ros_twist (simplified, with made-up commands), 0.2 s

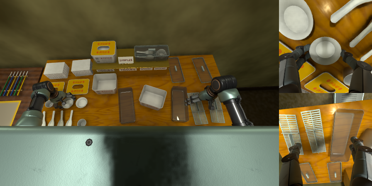R 364 -359 146, 0 0 -100, 0 100 0, 126, tips 0 -75 146, 12 74 147, -12 74 147. L 407 517 21, 1 0 -100, -74 67 0, 74, tips 0 47 145, 12 -45 146, -12 -44 147. Base. Head 0 65. Camera 113 0 834, 42 0 -91, 0 -100 0

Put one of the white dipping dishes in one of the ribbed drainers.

right_twist: {linear: {x: 0.000, y: 0.000, z: 0.000}, angular: {x: 0.00, y: 0.00, z: 0.00}}
right_gripper: {position: 0.126}
right_thumb: {thumb_x: 0.000, thumb_y: 0.000, thumb_z: 0.000}
right_index: {index_x: 0.000, index_y: 0.000, index_z: 0.000}
right_middle: {middle_x: 0.000, middle_y: 0.000, middle_z: 0.000}
left_twist: {linear: {x: 0.001, y: 0.000, z: 0.099}, angular: {x: 0.00, y: 0.00, z: 0.00}}
left_gripper: {position: 0.071}
left_thumb: {thumb_x: 0.000, thumb_y: 0.000, thumb_z: 0.000}
left_index: {index_x: 0.000, index_y: 0.005, index_z: 0.000}
left_middle: {middle_x: 0.000, middle_y: 0.000, middle_z: 0.000}
cmd_vel: {linear: {x: 0.000, y: 0.000}, angular: {z: 0.00}}
head: {pan: 0.00, tilt: 0.00}
